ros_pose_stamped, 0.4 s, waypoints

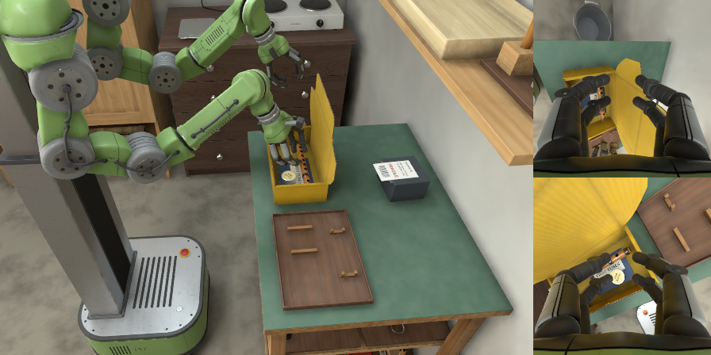R 558 -42 160, 48 -1 -88, -44 -87 -23, 29, tips 18 -23 146, 18 22 146, -18 23 146, -18 -23 146. L 570 235 248, 50 1 -86, 86 1 50, 34, tips 18 25 147, 18 -25 147, -18 -25 147, -18 25 146. Base. Camera 422 -909 894, 4 73 -68, 100 -6 0
right_pose: {position: {x: 0.5581, y: -0.0418, z: 0.1602}, orientation: {x: -0.936, y: 0.251, z: -0.239, w: 0.060}}
right_gripper: {position: 0.0288}
right_thumb: {thumb_x: 0.0184, thumb_y: -0.0228, thumb_z: 0.1462}
right_index: {index_x: 0.0184, index_y: 0.0220, index_z: 0.1461}
right_middle: {middle_x: -0.0184, middle_y: 0.0226, middle_z: 0.1461}
right_ring: {ring_x: -0.0184, ring_y: -0.0227, ring_z: 0.1459}
left_pose: {position: {x: 0.5704, y: 0.2349, z: 0.2476}, orientation: {x: 0.677, y: 0.688, z: 0.187, w: 0.181}}
left_gripper: {position: 0.0344}
left_thumb: {thumb_x: 0.0184, thumb_y: 0.0255, thumb_z: 0.1465}
left_index: {index_x: 0.0184, index_y: -0.0249, index_z: 0.1466}
left_middle: {middle_x: -0.0184, middle_y: -0.0249, middle_z: 0.1466}
left_ring: {ring_x: -0.0184, ring_y: 0.0250, ring_z: 0.1465}
base: {forward: 0.0000, left: 0.0000, turn_left: 0.000}

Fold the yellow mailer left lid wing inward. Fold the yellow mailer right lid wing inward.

right_pose: {position: {x: 0.5580, y: -0.0955, z: 0.2070}, orientation: {x: -0.855, y: 0.477, z: -0.176, w: 0.107}}
right_gripper: {position: 0.0315}
right_thumb: {thumb_x: 0.0184, thumb_y: -0.0239, thumb_z: 0.1467}
right_index: {index_x: 0.0184, index_y: 0.0241, index_z: 0.1466}
right_middle: {middle_x: -0.0184, middle_y: 0.0243, middle_z: 0.1466}
right_ring: {ring_x: -0.0184, ring_y: -0.0243, ring_z: 0.1464}
left_pose: {position: {x: 0.5706, y: 0.2350, z: 0.2475}, orientation: {x: 0.677, y: 0.688, z: 0.187, w: 0.181}}
left_gripper: {position: 0.0347}
left_thumb: {thumb_x: 0.0184, thumb_y: 0.0254, thumb_z: 0.1465}
left_index: {index_x: 0.0184, index_y: -0.0250, index_z: 0.1470}
left_middle: {middle_x: -0.0184, middle_y: -0.0250, middle_z: 0.1470}
left_ring: {ring_x: -0.0184, ring_y: 0.0250, ring_z: 0.1469}
base: {forward: 0.0000, left: 0.0002, turn_left: 0.000}
